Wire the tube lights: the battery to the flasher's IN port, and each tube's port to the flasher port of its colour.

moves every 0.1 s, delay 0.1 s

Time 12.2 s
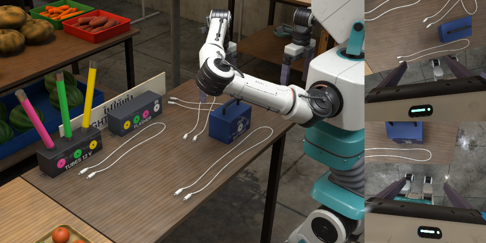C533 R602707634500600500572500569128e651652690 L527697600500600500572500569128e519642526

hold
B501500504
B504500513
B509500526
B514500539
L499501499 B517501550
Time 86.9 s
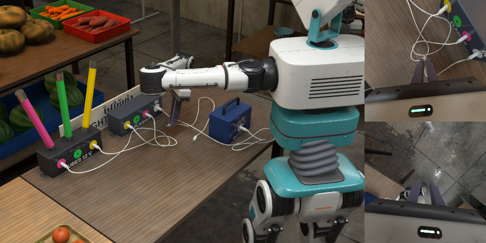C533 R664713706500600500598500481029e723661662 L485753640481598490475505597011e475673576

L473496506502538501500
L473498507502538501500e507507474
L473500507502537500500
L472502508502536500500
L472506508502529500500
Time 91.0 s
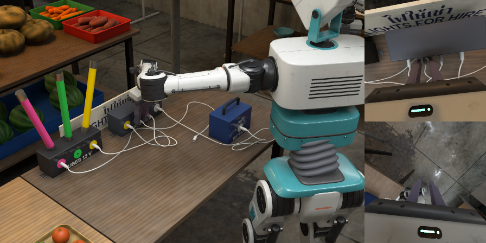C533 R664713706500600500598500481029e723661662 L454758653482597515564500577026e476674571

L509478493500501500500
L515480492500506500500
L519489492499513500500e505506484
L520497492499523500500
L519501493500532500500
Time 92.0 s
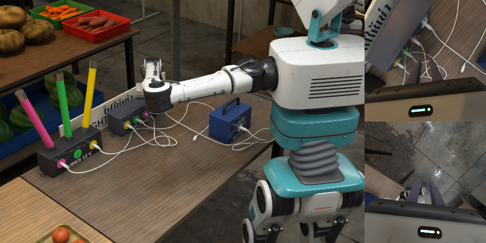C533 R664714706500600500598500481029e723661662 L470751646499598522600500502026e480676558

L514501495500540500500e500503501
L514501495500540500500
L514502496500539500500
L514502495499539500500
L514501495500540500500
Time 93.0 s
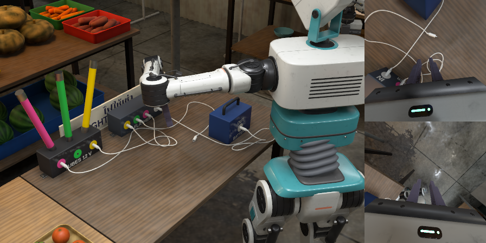C533 R664713706500600500598500481029e723661662 L486753641521598500500500400029e477674567

L514502495500539500500
L514502495500539500500
L513501495500540500500
L513501495500540500500
L513502495500539500500
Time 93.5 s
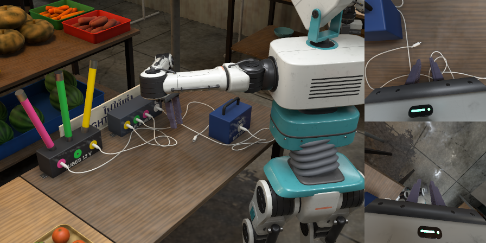C533 R664713706500600500598500481029e723661662 L494754638515598485431500427029e475673575

L513502495500539500500
L513502495500539500500
L514501495500539499500
L515501495500538499500
L516502494500535500500
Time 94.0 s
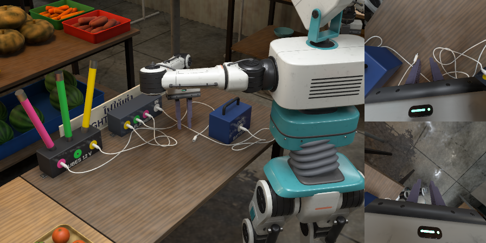C533 R664713706500600500598500481029e723661662 L501755635501598479400500493029e474672581

L517503494500531500500
L517505494500522499500
Re500500499 L516507494500514499500e500497507
L510511496500507500500
L504512499
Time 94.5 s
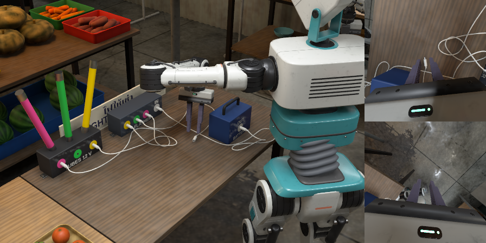C533 R664713706500600500598500481029e723661662 L509758632493598480405500531029e474672585

L501508499
L500503500
hold
hold
hold
L500508506
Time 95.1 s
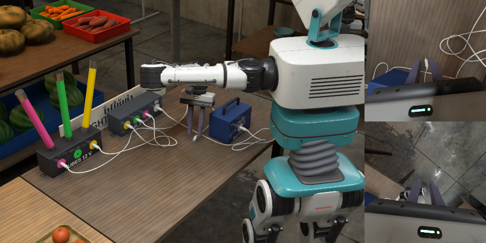C533 R664713706500600500598500481029e723661662 L510760632494598480405500531029e474672586

L501517512
L501518509
L501514504
L500508500
L500503500
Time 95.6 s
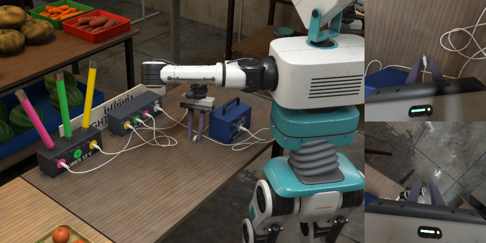C533 R664713706500600500598500481029e723661662 L510768636494598480405500530029e474673592

hold
hold
hold
L500501500500500500471
hold
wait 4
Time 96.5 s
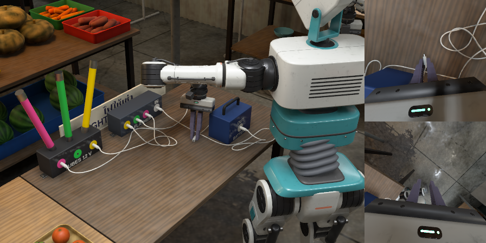C533 R664714706500600500598500481029e723661662 L510768636494598480405500530011e474673592

L499494499
L497481498
L489471495500496500500
L477470488500489500500
L469474484500479500500
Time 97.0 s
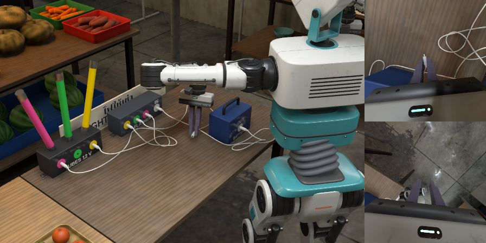C533 R664714706500600500598500481029e723661662 L507759634495598480403500526011e474672582

L466479483500468500500e506505458
L469484484499462500500e508509464
L473487485499461500500
L475489487499461500500
L475491487499460501500
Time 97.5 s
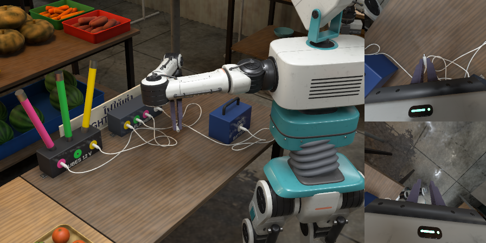C533 R664713706500600500598500481029e723661662 L490749625509598481407501463011e478676562

L475492487499460501500
L475493487499461500500e509508479
L474494488500461500500e510509479
L474495488500461500500e510508481
L474496487499461501500e509506484
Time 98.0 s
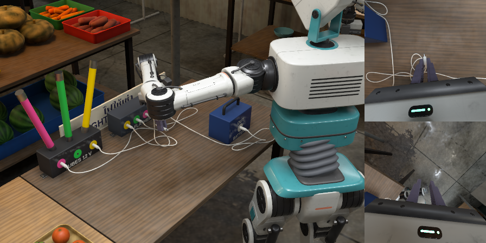C533 R664713706500600500598500481029e723661662 L477745619519598490452501412011e482679552

L474497488499461501500e509506485
L474498488500461500500
L473499487500460500500
L473500487500460500500
L474500487499461501500e510506487
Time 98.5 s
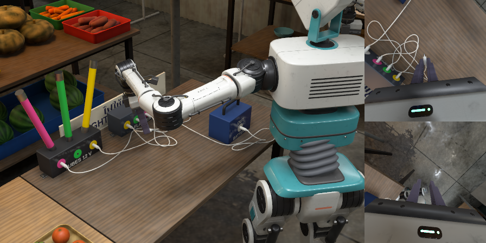C533 R664713706500600500598500481029e723661662 L463743612521598506526500404011e488681544

L474500487499461501500e509506489
L473501487500460500500e508506491
L473502487500460500500
L473503487500461500500
L473503487500461501500
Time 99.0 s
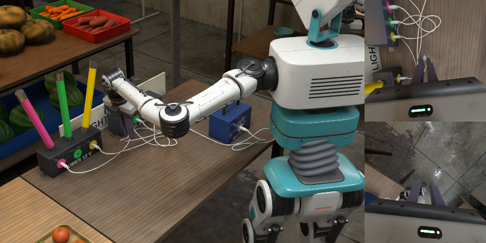C533 R664713706500600500598500481029e723661662 L448744604512598519586500449011e492684538

L473503487500460501500e506504494
L473503487500460500500e504506497
L474504487500460500500
L473506486500460500500
L470507485500460500500
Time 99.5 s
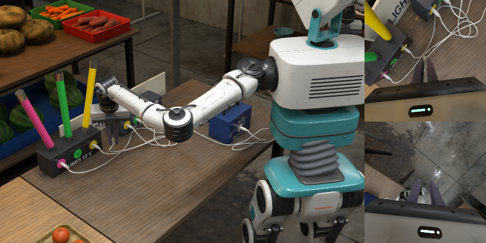C533 R664713706500600500598500481029e723661662 L432746596494597521596500529011e495685535

L466508484500463500500e494500507
L462510481499469501500e490501512
L463513485500478501500e488500515
L470518493500489501500e488501517
L479519500500496501500
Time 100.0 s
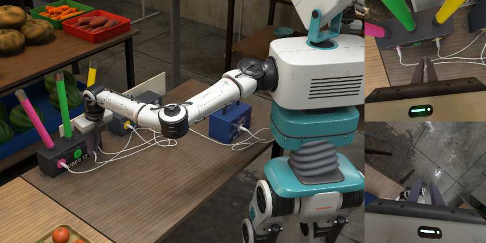C533 R664713706500600500598500481029e723661662 L415751588484598515566499575011e491685540

L487515504
L494509504
L498504502
L500501500
hold
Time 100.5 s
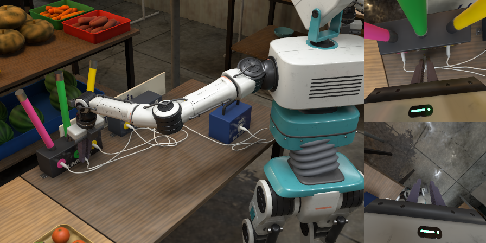C533 R664713706500600500598500481029e723661662 L408758589483597515564500577011e487686546

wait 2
L499500504
L497500508499500499500
L495500509
L493500507500500500500
L492500506
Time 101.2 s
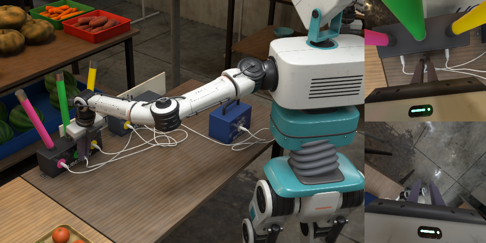C533 R664714706500600500598500481029e723661662 L406758592484598514564500577011e484685550

L491500508501500501500
L489501510501500502500
L487501511
L488501510
hold
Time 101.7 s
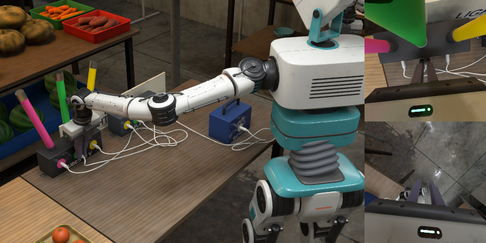C533 R665713706500600500598500481029e723661662 L404758593485598513564500577011e482684554

L494501505
L498500502
L500500500501500502500
L501500499
hold
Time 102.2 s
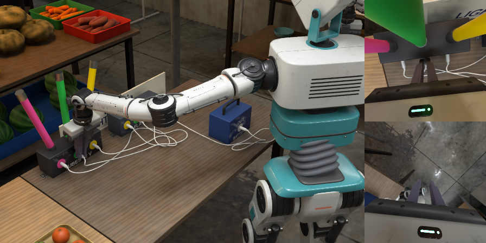C533 R664713706500600500598500481029e723661662 L404758593483598514564500577011e483684552

hold
L501500500500500500516
hold
hold
hold
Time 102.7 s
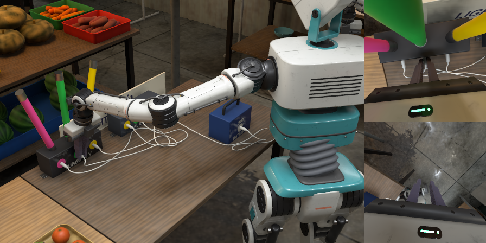C533 R664713706500600500598500481029e723661662 L405758593483598514564500577027e484684551

L501497499
L505488496
L510478493
L519475492
L528476493500500499500e516504476
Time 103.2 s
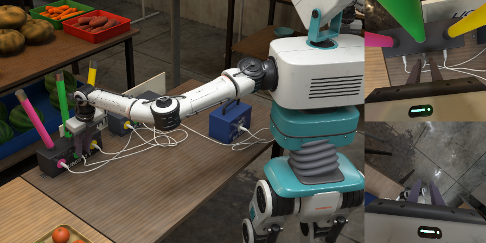C533 R664713706500600500598500481029e723661662 L408751591483597514564500577027e485684548

L539477492
L547476491500500499503
L552475490
L553476491e529502472
L552477491e528504477
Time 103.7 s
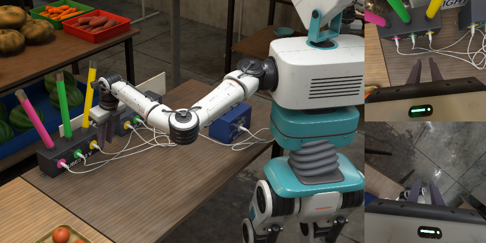C533 R664714706500600500598500481029e723661662 L435736586482597514564501577027e502685528

L549478492500500498500e525502481
L543481493e521499485
L535485494e517500489
L524490496
L515494498
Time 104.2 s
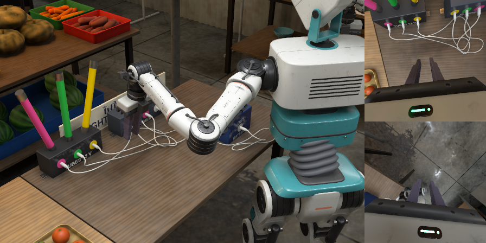C533 R664713706500600500598500481029e723661662 L455727582483598513564501577030e514686520

L507497500
hold
L501501500
hold
L500500500
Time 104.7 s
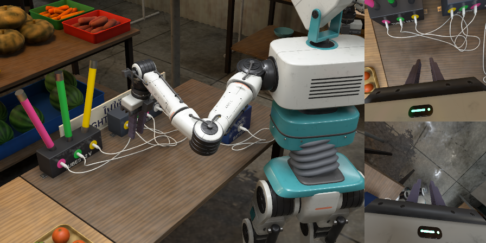C533 R664713706500600500598500481029e723661662 L457726582484598513564500577030e515686519

hold
hold
hold
hold
hold
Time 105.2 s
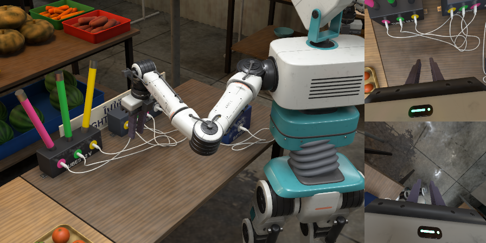C533 R664713706500600500598500481029e723661662 L457726582484598514564500577030e515686519

hold
hold
hold
hold
hold
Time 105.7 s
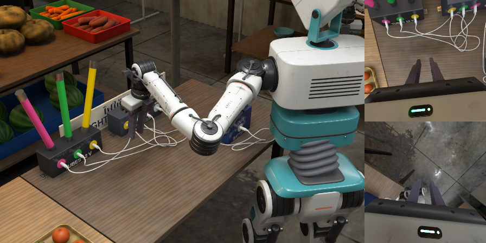C533 R664713706500600500598500481029e723661662 L457726582484598514564500577030e515686519

done
